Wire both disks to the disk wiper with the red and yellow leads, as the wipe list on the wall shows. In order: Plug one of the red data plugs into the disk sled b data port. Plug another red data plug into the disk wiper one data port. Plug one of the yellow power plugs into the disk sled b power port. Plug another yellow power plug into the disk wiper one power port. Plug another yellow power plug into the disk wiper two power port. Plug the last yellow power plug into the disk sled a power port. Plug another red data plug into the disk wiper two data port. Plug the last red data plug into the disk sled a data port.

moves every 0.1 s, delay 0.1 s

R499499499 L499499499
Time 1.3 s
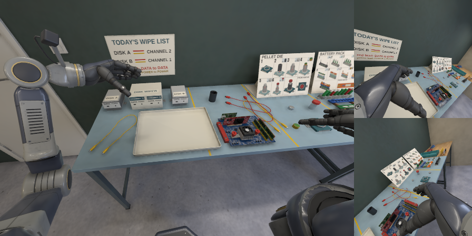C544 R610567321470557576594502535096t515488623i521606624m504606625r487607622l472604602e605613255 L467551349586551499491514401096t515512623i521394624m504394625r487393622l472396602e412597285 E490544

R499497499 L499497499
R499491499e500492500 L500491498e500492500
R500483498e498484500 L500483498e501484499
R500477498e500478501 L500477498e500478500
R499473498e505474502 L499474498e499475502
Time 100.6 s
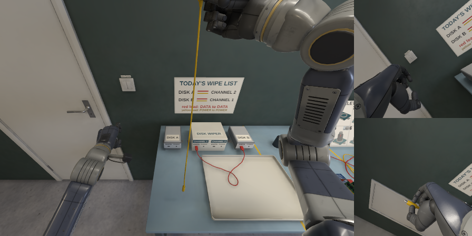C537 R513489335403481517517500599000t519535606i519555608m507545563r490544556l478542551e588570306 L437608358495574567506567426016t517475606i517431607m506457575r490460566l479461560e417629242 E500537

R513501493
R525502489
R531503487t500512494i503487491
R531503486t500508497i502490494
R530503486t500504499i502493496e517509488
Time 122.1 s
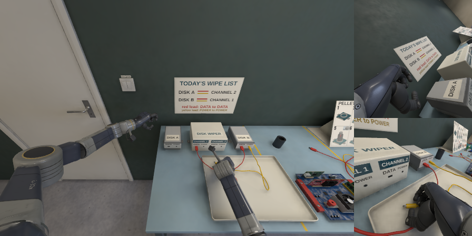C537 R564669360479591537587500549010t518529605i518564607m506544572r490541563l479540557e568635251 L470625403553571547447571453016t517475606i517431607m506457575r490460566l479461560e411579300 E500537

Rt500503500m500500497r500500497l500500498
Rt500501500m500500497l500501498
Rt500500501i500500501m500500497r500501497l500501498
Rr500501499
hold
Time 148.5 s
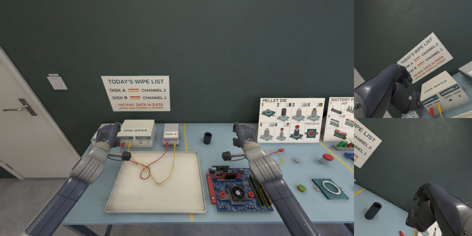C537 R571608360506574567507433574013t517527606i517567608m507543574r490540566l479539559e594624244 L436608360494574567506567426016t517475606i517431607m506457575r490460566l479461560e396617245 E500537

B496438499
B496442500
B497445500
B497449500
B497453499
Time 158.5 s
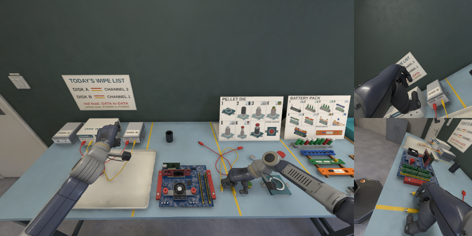C537 R571664322492597476405500531034t515513609i515580610m507543574r490540566l479539559e622590260 L436608360494574567506567426016t517475606i517431607m506457575r490460566l479461560e400617245 E500537

R500497502499496500500t501502499i501498498
R502493504498492500500t502511498i502490498
R502492505497491500500t502513498i502488498
R502492506497490500500i501490499
R502492506497490500500t500501499i500494499
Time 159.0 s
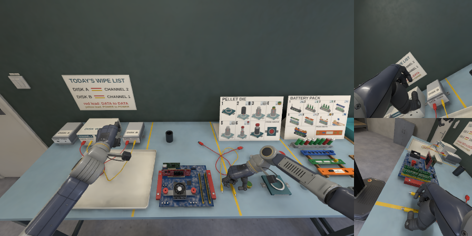C537 R572662324495596472402500520018t517523607i517570608m507543574r490540566l479539559e621589266 L436608360494574567506567426016t517475606i517431607m506457575r490460566l479461560e400617244 E500537

R502492505497490500500
R502493505497490501500t500498500i500499500e491493521
R502493505498491501500t500502500
R502495503498495500500t500504500
Rt500501499i500498499
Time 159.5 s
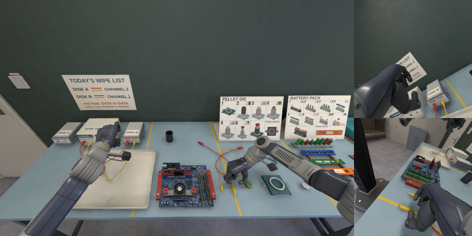C537 R573658327499594466400500502015t517525607i517567608m507543574r490540566l479539559e616585276 L436608360494574567506567426016t517475606i517431607m506457575r490460566l479461560e400617244 E500537

Rt500504498i501494498m500500498r500501498l500500498
Rt500501500i500498500m500501500r499500500l501500500
Rt500505499i500497499m500500498r500500498l500500499
Rt500500501i499504501m500500501r500500501l500500501
hold
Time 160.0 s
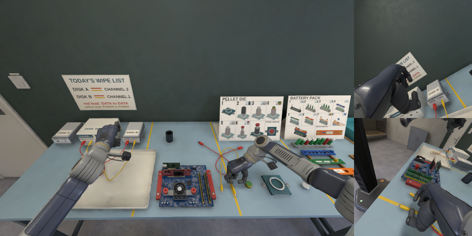C537 R573658327499594466400500502009t517529605i518563607m507543573r490540565l479539559e616585278 L436608360494574567506567426016t517475606i517431607m506457575r490460566l479461560e400617244 E500537

R500501498
hold
hold
hold
R501509497501498500500
R502518494501497500500
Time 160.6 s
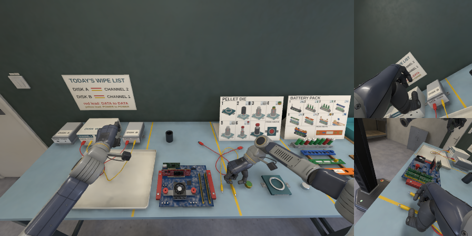C537 R573658327499594466400500502012t517528606i517567608m507543574r490540566l478539559e616585277 L436608360494574567506567426016t517475606i517431607m506457575r490460566l479461560e400617244 E500537

R501518492500497500500
R501514493500498500500
R500511494
R500508494
R502504496e500499501
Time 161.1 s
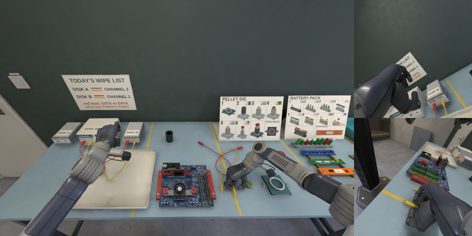C537 R574667324501594466400500498012t517528606i517567608m507543574r490540566l478539559e614590277 L436608360494574567506567426016t517475606i517431607m506457575r490460566l479461560e400617244 E500537

R503502498
R502503500
R501506499
hold
hold
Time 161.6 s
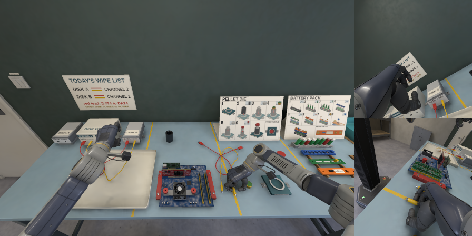C537 R575669323501594466400500498012t517528606i517567608m507543574r490540566l478539559e614591277 L436608360494574567506567426016t517475606i517431607m506457575r490460566l479461560e400617244 E500537

hold
Rt500504500i500495500
hold
R500502499
Ri500495500
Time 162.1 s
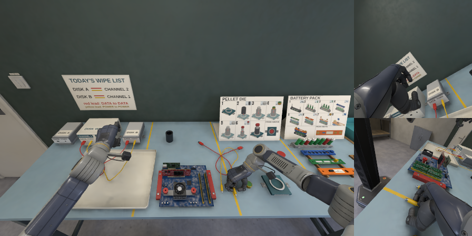C537 R575670323501594466400500498007t517531606i518563607m507543574r490540566l478539559e614591277 L436608360494574567506567426016t517475606i517431607m506457575r490460566l479461560e400617244 E500537

R499501499t500502501
Ri501496501
Rt500503501i501496501
Rt500503500i501495500
R500502498t500503500i499500500
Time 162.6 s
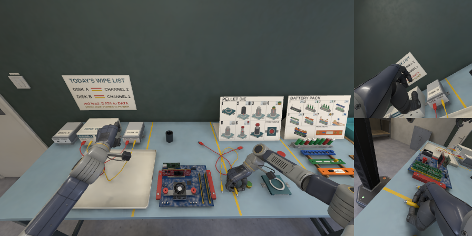C537 R575669323501594466400500498002t518533606i519558608m507543574r490540566l478539559e614591277 L436608360494574567506567426016t517475606i517431607m506457575r490460566l479461560e400617245 E500537

Rt500501499i500498499
R500501498t500504498i500496497m500500497r500500497l501500498
R500501499t500506497i501493496
Rm500500497r500500497l501500497
Rt500506497i501493497m500500497r500500497l501500497
